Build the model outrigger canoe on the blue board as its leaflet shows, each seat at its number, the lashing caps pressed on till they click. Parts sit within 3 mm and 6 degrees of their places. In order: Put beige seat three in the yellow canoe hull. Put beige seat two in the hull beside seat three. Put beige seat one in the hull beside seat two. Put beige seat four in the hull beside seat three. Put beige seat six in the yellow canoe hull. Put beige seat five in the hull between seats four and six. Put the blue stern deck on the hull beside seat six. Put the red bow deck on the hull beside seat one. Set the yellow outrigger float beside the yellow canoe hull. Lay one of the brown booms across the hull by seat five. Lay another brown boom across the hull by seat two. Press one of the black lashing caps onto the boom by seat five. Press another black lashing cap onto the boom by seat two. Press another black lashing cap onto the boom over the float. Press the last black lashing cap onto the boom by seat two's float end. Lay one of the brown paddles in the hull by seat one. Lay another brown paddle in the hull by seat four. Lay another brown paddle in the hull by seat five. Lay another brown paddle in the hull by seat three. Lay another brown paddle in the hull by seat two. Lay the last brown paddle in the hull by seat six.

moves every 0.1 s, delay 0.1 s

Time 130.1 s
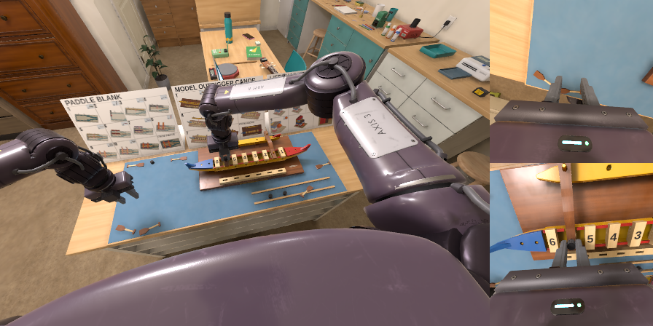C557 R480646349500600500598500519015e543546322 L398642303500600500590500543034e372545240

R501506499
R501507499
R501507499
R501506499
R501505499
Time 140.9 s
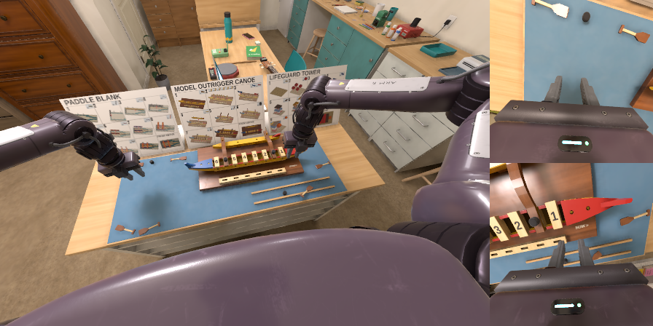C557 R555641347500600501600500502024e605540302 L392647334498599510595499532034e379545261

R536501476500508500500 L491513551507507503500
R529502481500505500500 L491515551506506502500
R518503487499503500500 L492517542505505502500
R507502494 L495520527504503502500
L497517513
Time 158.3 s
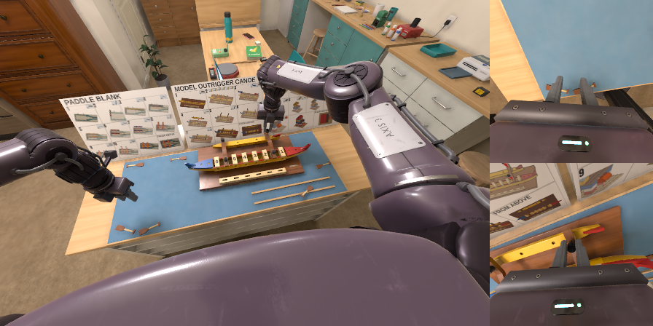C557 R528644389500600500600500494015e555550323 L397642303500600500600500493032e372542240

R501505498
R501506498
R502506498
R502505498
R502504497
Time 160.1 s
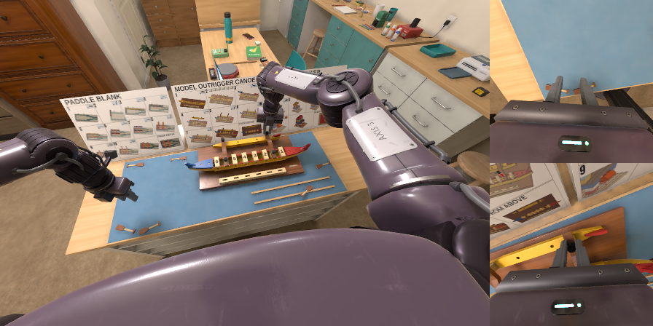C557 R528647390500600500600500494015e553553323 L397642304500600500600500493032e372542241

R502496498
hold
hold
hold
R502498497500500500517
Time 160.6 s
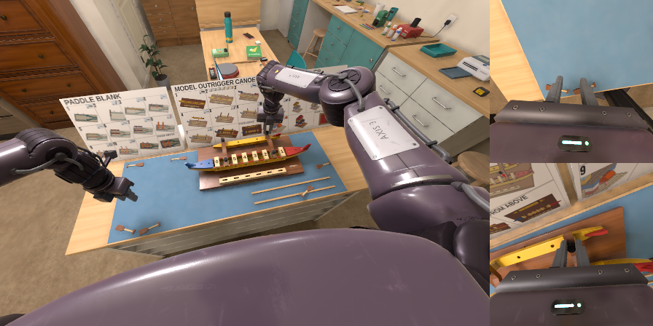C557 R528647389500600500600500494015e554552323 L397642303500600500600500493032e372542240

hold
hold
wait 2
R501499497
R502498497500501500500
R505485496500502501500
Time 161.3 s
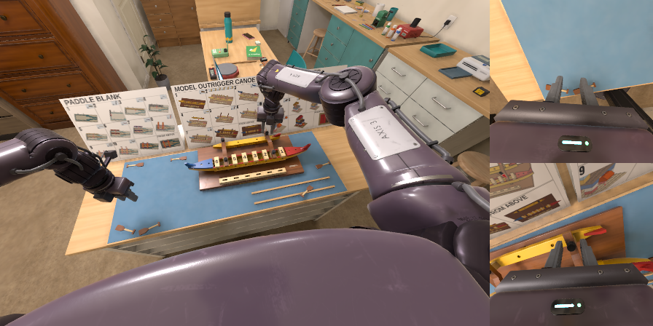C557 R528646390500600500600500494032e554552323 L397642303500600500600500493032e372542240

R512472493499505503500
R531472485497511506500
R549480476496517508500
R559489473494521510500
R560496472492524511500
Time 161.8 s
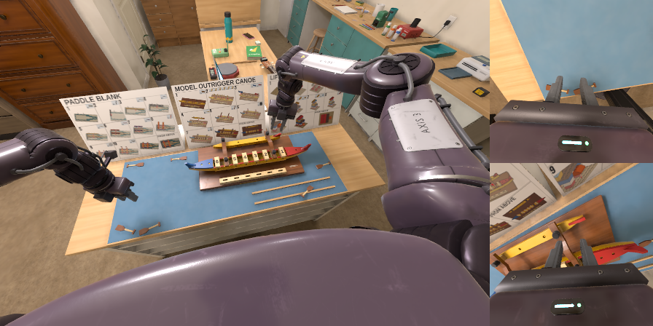C557 R540635384493600498597506477032e576545320 L398642303500600500600500493032e373542240

R558501472490526511500
R556503472489526511500e539507476
R556506473487526511500e528503481
R556509473486526510500e520506486
R555514474486524509500e510511493
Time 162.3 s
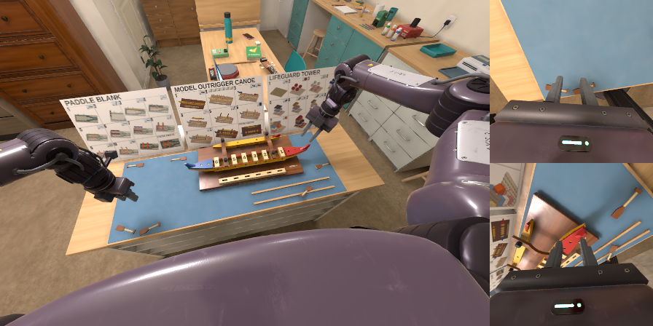C557 R571636370469594488572516433032e602547306 L397642304500600500600500493032e372542241

R552521475486522508500e498515501
R544532479487519507500e484524513
R533540483489515505500e472536520
R518536490492509503500e470536516
R506528495496505502500e478531508
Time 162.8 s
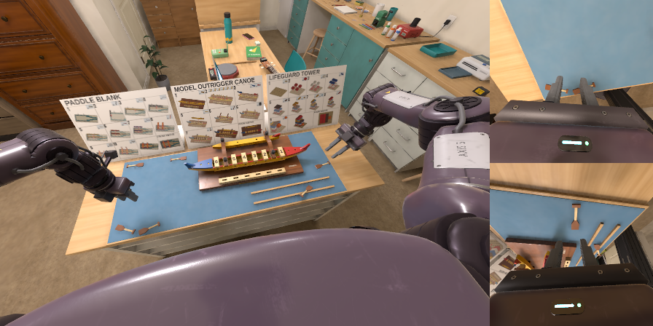C557 R598653358449584481537502407032e596562309 L397642304500600500600500493032e371542241

R501514497e489518502
R500504497e496507500
Re498501501
hold
R499499499
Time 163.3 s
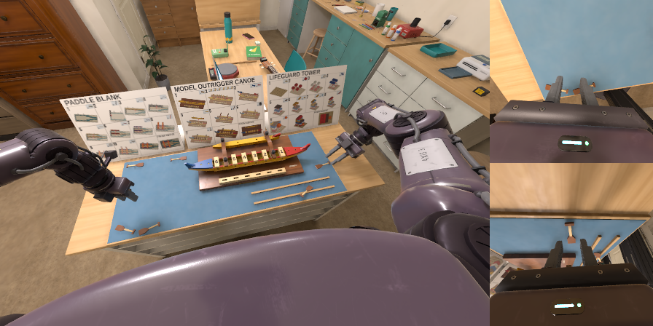C557 R599659357447583481535501406032e594566310 L397642304500600500600500493032e372542241

R499500499
R499505498
R498510497
R498512497500500500500
R499512498
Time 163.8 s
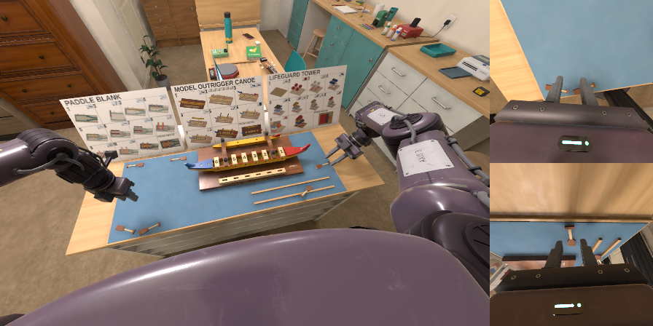C557 R599662357447583481535500406032e594568309 L397642303500600500600500493032e372542241

R499509499
R499506498
hold
R499500498
hold
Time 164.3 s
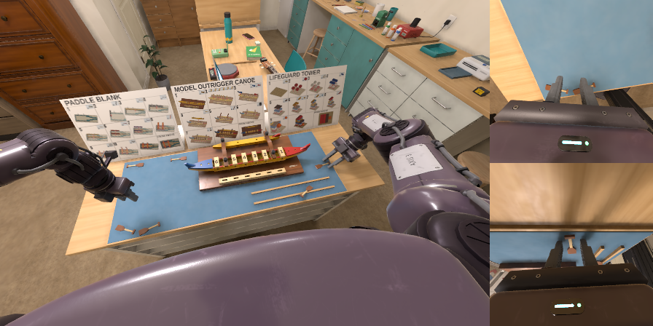C557 R599667357447583481535500406032e592572309 L397642303500600500600500493032e372542241

hold
hold
hold
R498498499
R497498499
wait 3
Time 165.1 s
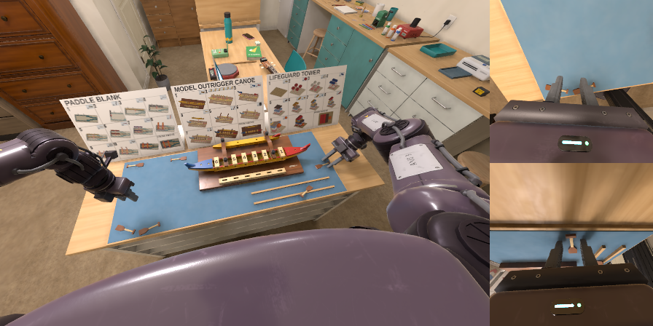C557 R598667357447583481535500406032e592572309 L397642303500600500600500493032e372542241

R499499498500500500468
hold
hold
hold
hold
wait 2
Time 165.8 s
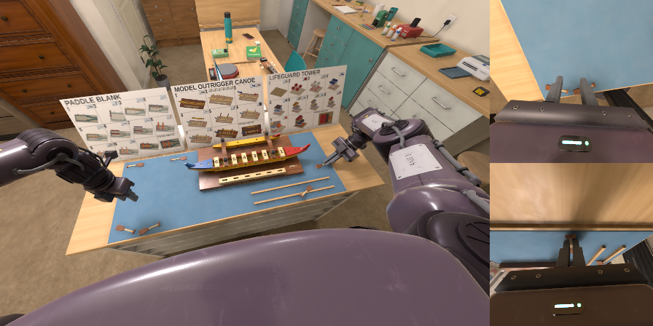C557 R598667357447583481535500406005e591572309 L397642303500600500600500493032e372542241

hold
R497486498504499499500
R492475495508497499500e536470486
R487476492511494499500e550472470
R483484492513492499500e545483463
R483487495514492498500e533491464
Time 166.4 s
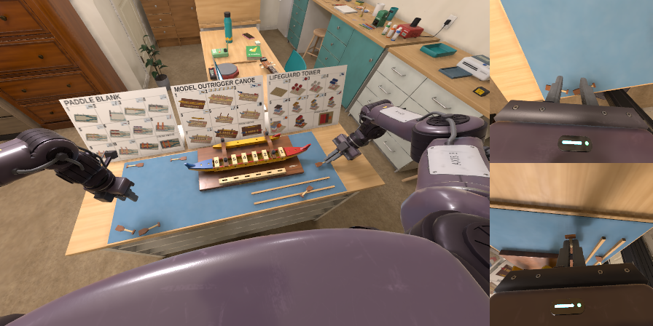C557 R595660356449585487539509408005e606563301 L397642303500600500600500493032e372542240

R482489496514493498500e526495470
R482489497514493498500e520496473 L499500500
R478490495518490496500
R474490493524487494500
R469488491529484492500
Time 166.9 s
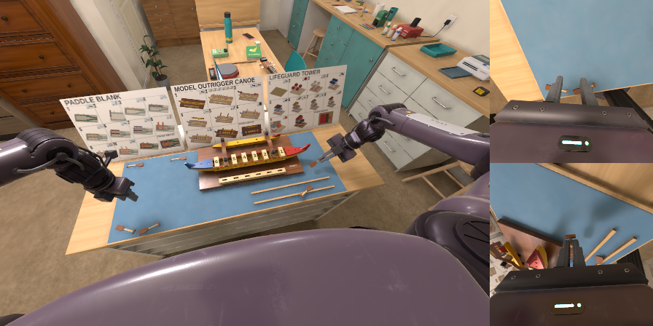C557 R585654354455589504554531422005e621558283 L397642304500600500600500493032e372542241

R465488490533481488500
R463487491534480485500
R462487491534480483500
R461487490534481480500
R461486490532482478500
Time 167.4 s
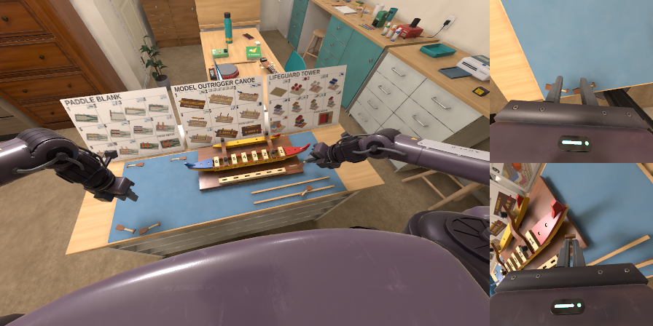C557 R564647350470582549587545479005e628551266 L397642304500600500600500493032e372542242

R461485489530484478500
R464487489525488480500
R468490490520492483500
R472495491516493485500
R481504493511495489500
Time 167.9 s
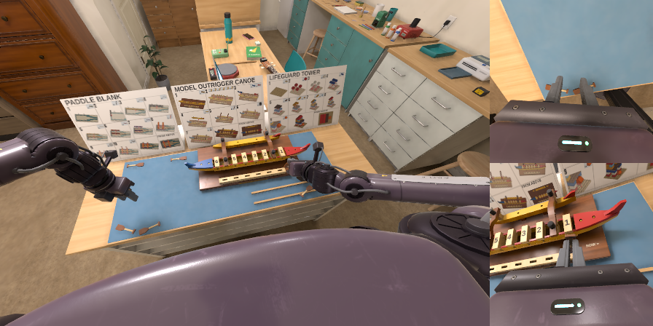C557 R544641344482562577598510515005e624561275 L397642304500600500600500493032e372542242

R489510496507498494500
R495507498504499497500
hold
hold
hold
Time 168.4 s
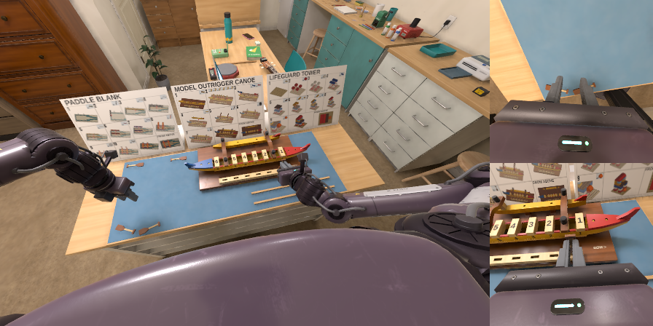C557 R540643342484556581598500519005e621568279 L397642304500600500600500493032e372542241

hold
hold
R501500500
hold
hold
R500500499
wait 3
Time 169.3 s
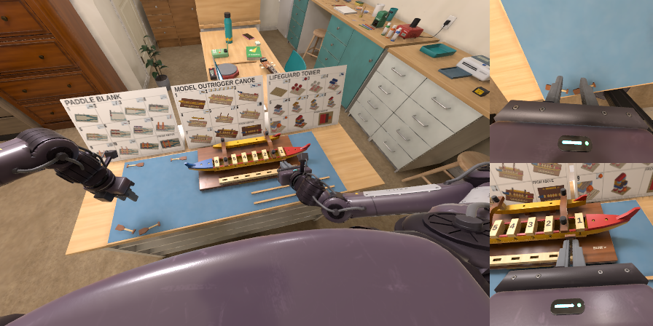C557 R540644343484556581598500519005e621568279 L397642304500600500600500493032e372542241

R500501498
R500503498
R500504498499501500500e497500506
R500504498
R500503499500500500500
R501504499
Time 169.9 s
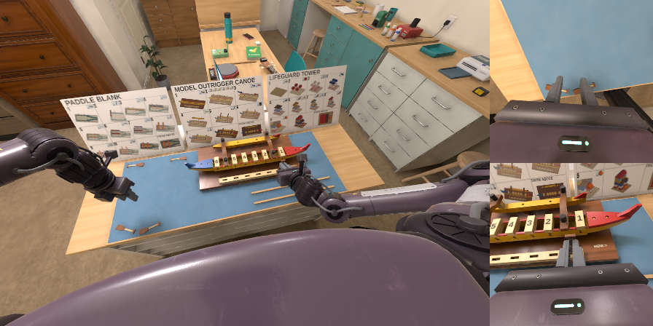C557 R540646343485557581598500519005e620569280 L397642304500600500600500493032e372542241

hold
hold
hold
hold
R500504499
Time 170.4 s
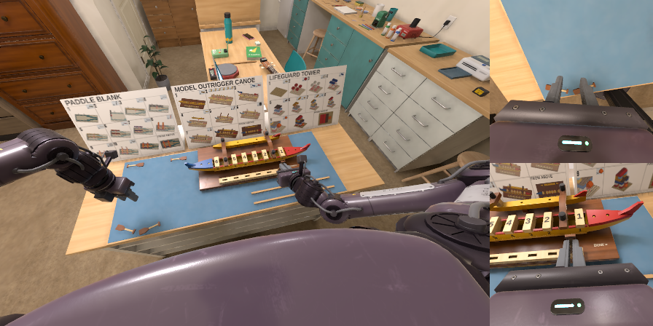C557 R540647343484557581598500519005e620569280 L397642304500600500600500493032e372542241

R500509499
R500509499
R500505499
R500502498
hold
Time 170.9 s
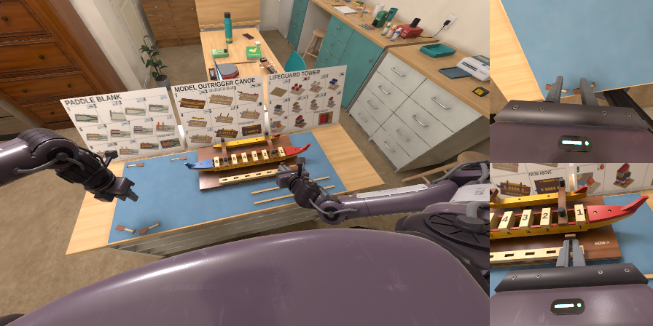C557 R540650343484557581598500519005e619572282 L397642304500600500600500493032e372542241

hold
R500500499
R500500499500500500525 L500499499500500500497
L500499499500500500497
hold
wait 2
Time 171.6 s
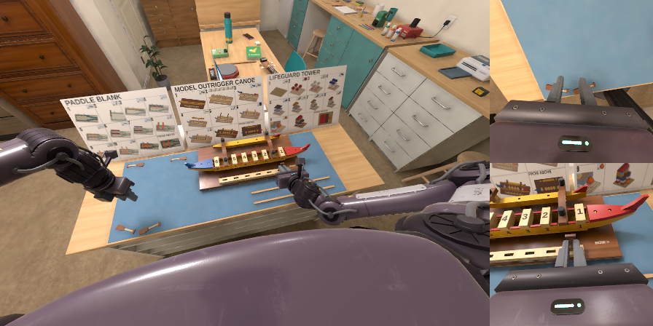C557 R540650343485557581598500519014e619572282 L397642304500600500600500493029e372542241

hold
R501497499 L502500498500501500500
R501486499 L506500492499507502500
R501476499500499500500 L510501486497513505500
R505478499496497496500 L511504485496517507500
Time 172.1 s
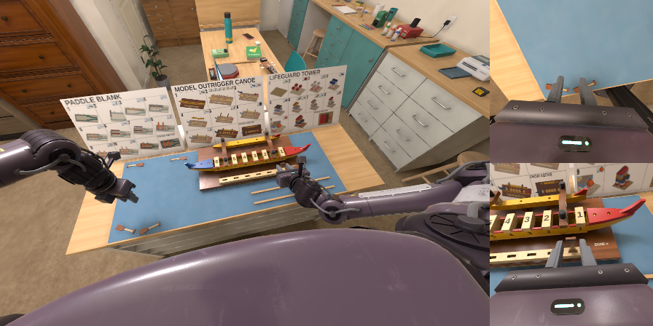C557 R540645342484557581598500519030e621568280 L399642301496600498599503483029e372542242

R510485499491495492500 L511507487495518507500
R513489499490494491500 L510509488494518507500
R514492498489493490500 L509509488494519506500
R514496497487492490500 L508508488493519506500
R516500496486491489500 L508508487492519506500
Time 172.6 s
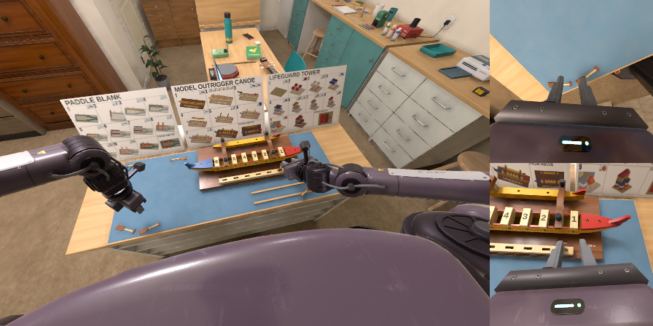C557 R545639343486571569595489531030e625557273 L404647295484598492587511452029e375541251

R516502496485490489500 L508508488492519506500e514496529
R517502496484488488500 L508509488491520506500e516499530
R521503496479484486500 L511513485488524507500e523505538
R525504494473480485500 L513518482485526507500
R527503494472478486500 L510520486488521505500
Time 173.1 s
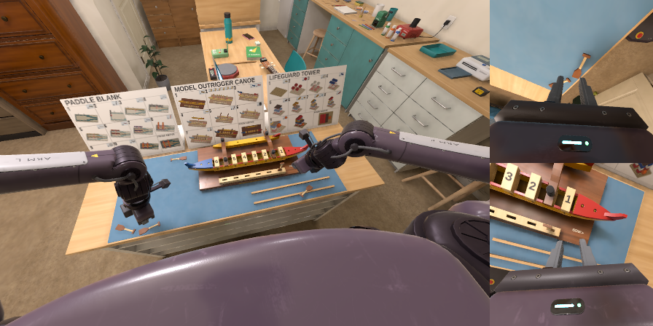C557 R557641341493594534577484561030e623555279 L410654287464592482555505416029e386543272

R526502494474479489500 L506519491492513503500
R521501495479483493500 L502511495
R515502495485488497500 L500503497499501500500
R508502496492494499500
R502500498498498499500
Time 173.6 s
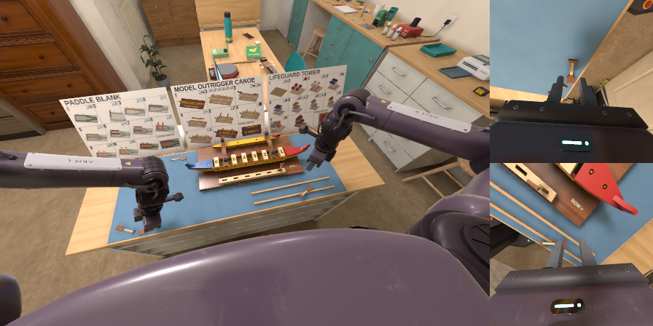C557 R568642338499600500557500583030e618557287 L411659284459589479544500410029e391547278

hold
hold
hold
hold
L499500500
L498500500
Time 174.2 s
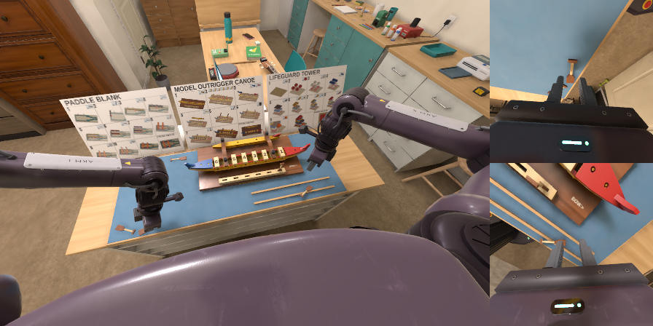C557 R568642339500600500556500583030e618557288 L411659285459589480544500410029e391547278

hold
hold
L500501498
L500506498
L499511497
L499513498
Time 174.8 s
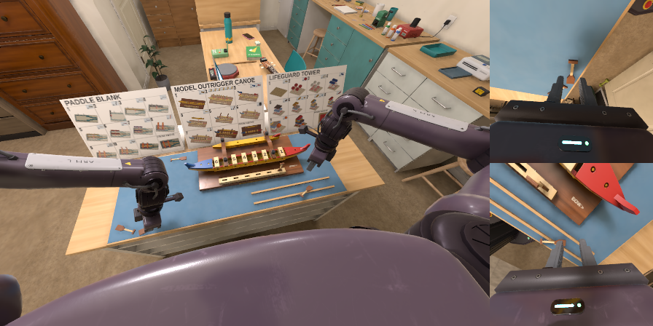C557 R568642339500600500556500583030e618557288 L411661285459589480545500410029e391549278

L500513498
L500510499
L500506499
L500503499
hold
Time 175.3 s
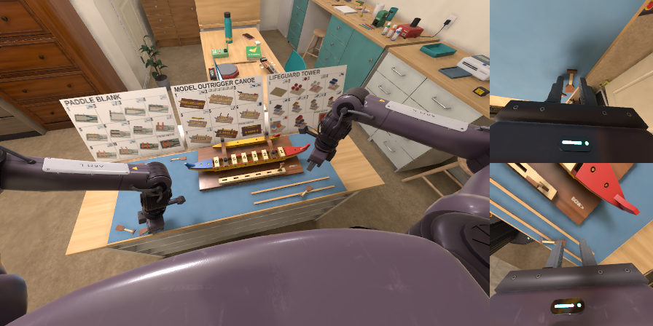C557 R568642339500600500556500583030e618557288 L411667284459589479545500410029e393552279

hold
L499499499500500500471
hold
hold
L500500499
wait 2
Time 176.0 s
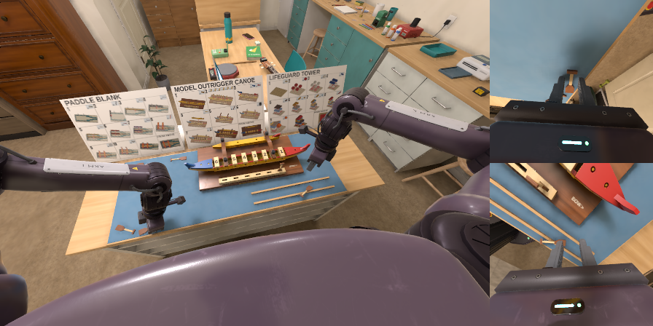C557 R568642339500600500556500583030e618557288 L411667284459589479544500410017e393552279

hold
hold
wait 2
L505486501502498498500
L513473505503495495500
L532473514507490489500
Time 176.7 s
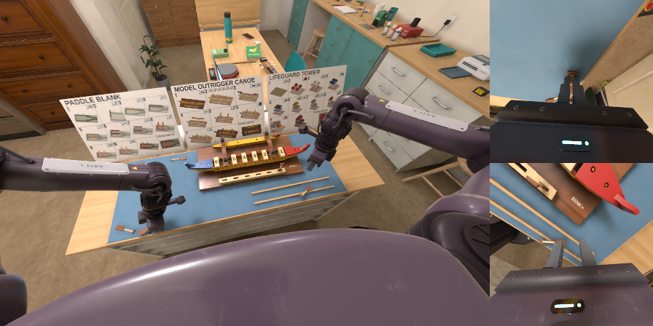C557 R568642338500600500556500583030e618557288 L412665284461590480546500411005e392550278

L551479522510484483500e492489491
L560485527514480480500e491495490
L562489530518477479500e491503489
Re498500503 L563490532523475479500e490509486
L562489533526474479500e492514489
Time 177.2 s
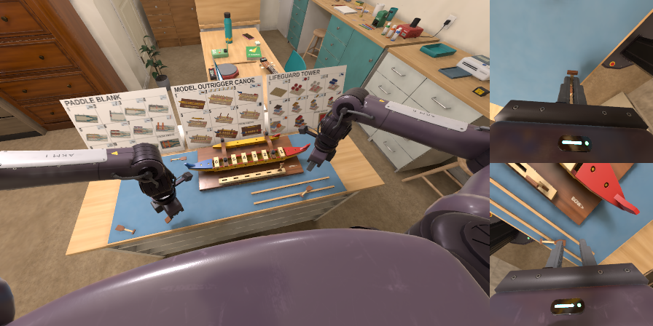C557 R568642339500600500556500583030e618556288 L442653299497600499574501433005e385546271

L560488534529472481500e499517500
L559488535532472484500e512523514
L557487535533472488500
L555486534532473491500
L552486531530476495500
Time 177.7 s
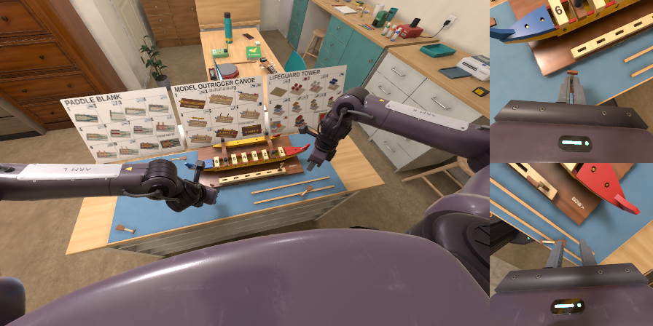C557 R568642339500600500556500583030e618556288 L474647318511582556598501479005e397561282

L550485527527479498500
L549486524524481499500
L546490522521483501500
L535498516515488502500
L520507508509494501500
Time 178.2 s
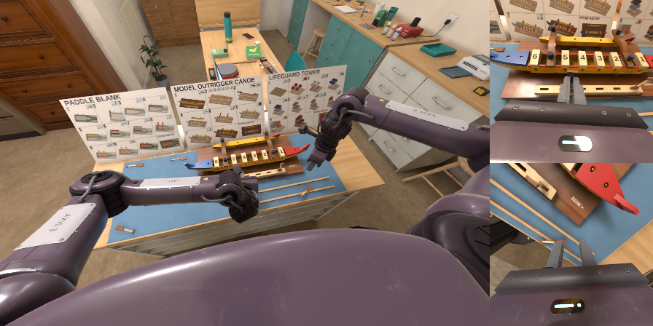C557 R568642339500600500556500583030e618556288 L500641333487550585599500516005e429590286

L508509503505498500500
hold
hold
hold
hold
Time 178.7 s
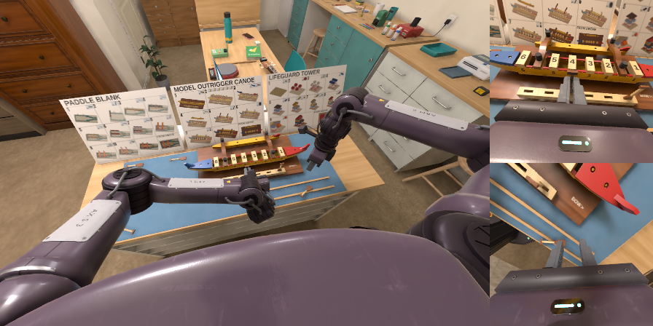C557 R567642338500600500556500583030e618556288 L503644335483545588598499519005e433589288

hold
L500500499
L500500498
hold
hold
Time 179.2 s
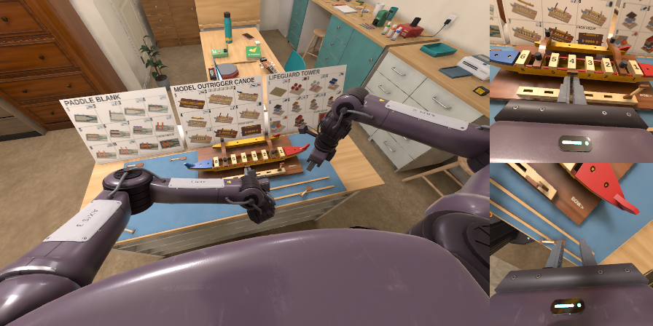C557 R567642339500600500556500583030e617556288 L503644335483545588598499519005e433589288

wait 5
L499499499
hold
hold
L498500500499500500500
L498502500
L499503500
L500503499
L500504499
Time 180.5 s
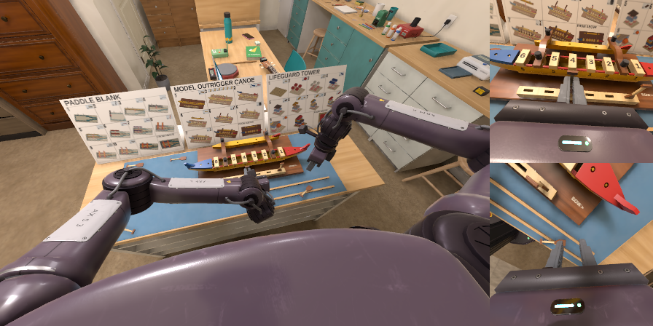C557 R567642339500600500556500583030e617556288 L503645335483546587598500519005e434589288

L499504499
hold
L499500498
hold
hold
L499504499
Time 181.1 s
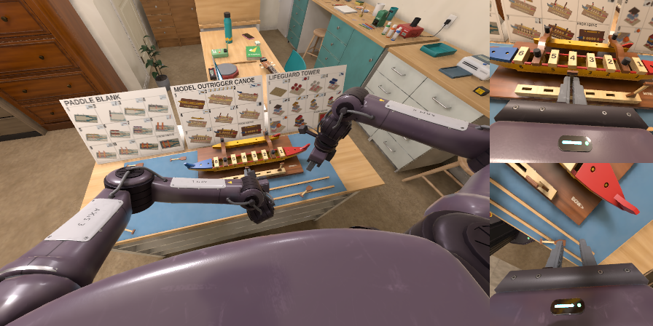C557 R567642339500600500556500583030e617556288 L503646335483546587598500519005e434588288

L499509499
L499508499
L500504499
L500502499
hold
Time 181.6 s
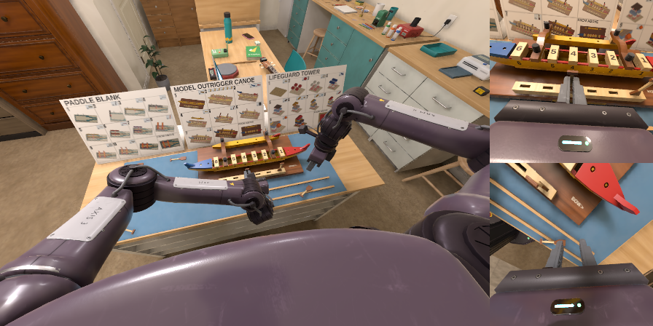C557 R567642339500600500556500583030e617556288 L503650335483546587598500519005e436587289

hold
hold
L499499499500500500525
hold
hold
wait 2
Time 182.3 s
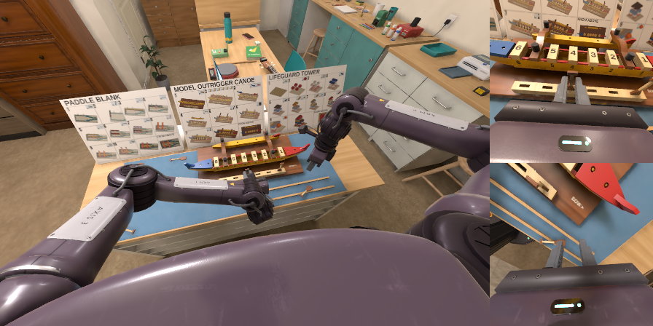C557 R567642339500600500556500583030e617556288 L503650335483546587598500519028e436587289

hold
L499491498
L500476498
L488473493499498499500
L467483485497496496500
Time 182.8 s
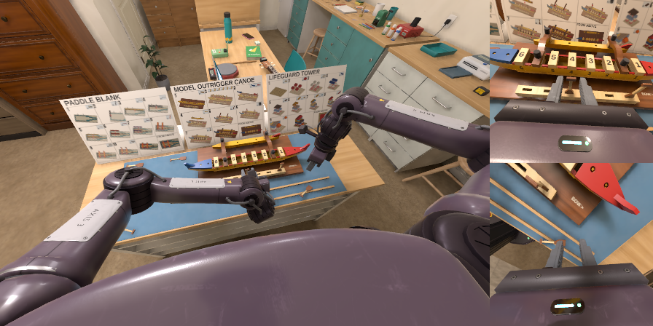C557 R567642338500600500556500583030e617556288 L503644335483546587598499519030e434589288

L451495478494493493500
L443503474492491491500e449515464
L441507473491489491500e450513458
L441508473491487490500
L441508472490484490500
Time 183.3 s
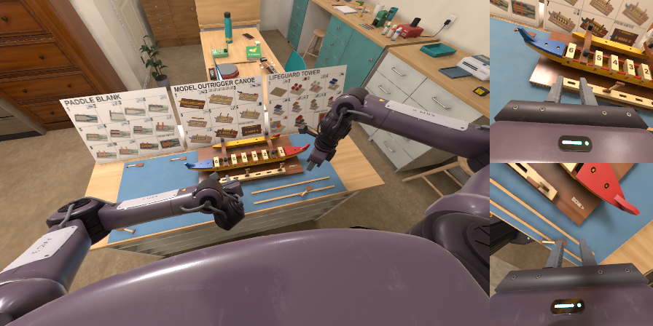C557 R568642339500600500556500583030e618556288 L472644321477563575592488538030e403597266

L441508471489483490500
L445508472490483491500
L452506476492485493500
L457506479493486495500
L458505480493485495500e502507438
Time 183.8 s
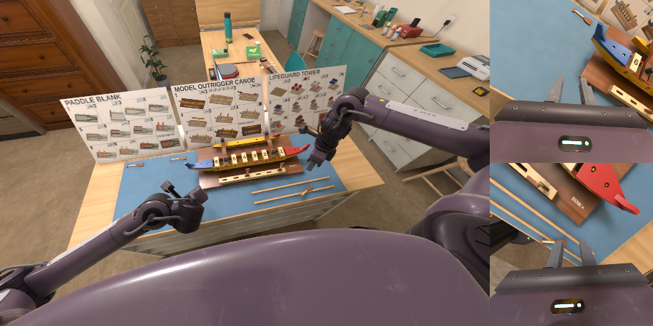C557 R568642339500600500556500583030e618556288 L447647309470577556576484563030e390600237

L457505479493484496500e509506437
L455505478493484497500e519507440
L450505476493483497500
L443506472493481497500
L440506470493481499500
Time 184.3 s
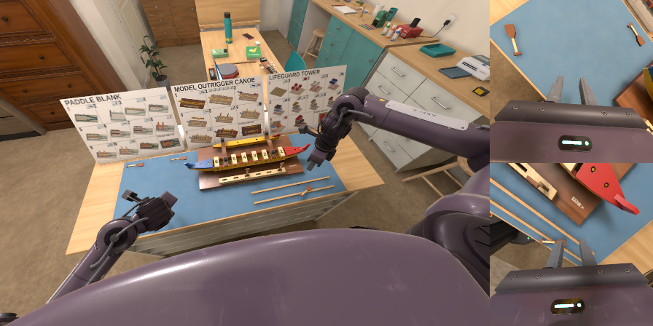C557 R568642339500600500556500583030e618556289 L418651296462587531549490587030e405606196

L441507471493482500500
L445508473494484500500
L450510475495487501500
L465514483497491501500
L481517491499495501500
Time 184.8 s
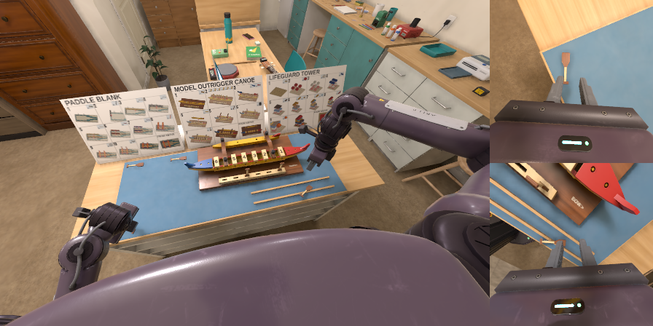C557 R568642339500600500556500583030e618556289 L391655283457589512526499597030e423611188

L492512496
L498504498500499500500
hold
hold
hold
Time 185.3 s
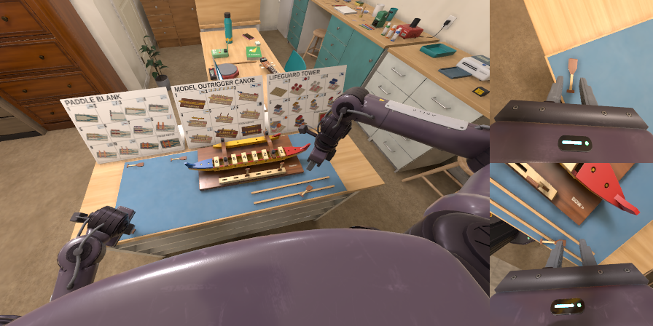C557 R568642339500600500556500583030e618556289 L388659282456589510522500597030e420609187

hold
L500500500
L501501500
hold
hold
hold
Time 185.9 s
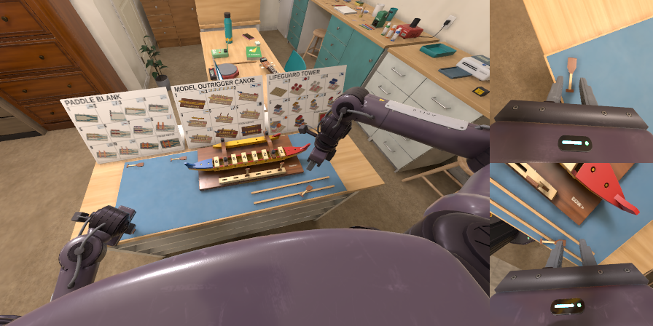C557 R568642339500600500556500583030e618556289 L388659282456589510522500597030e420609187

L500505499
L500511499
L500514499
L500513499
L500510499
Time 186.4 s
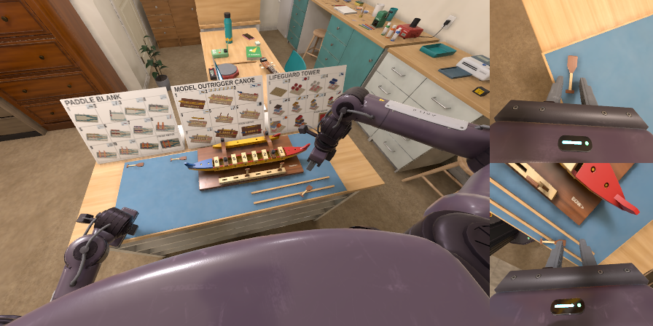C557 R568642339500600500556500583030e618556289 L389664282456589510522500597030e416607187

L500507499
hold
hold
hold
L500500499500500500470
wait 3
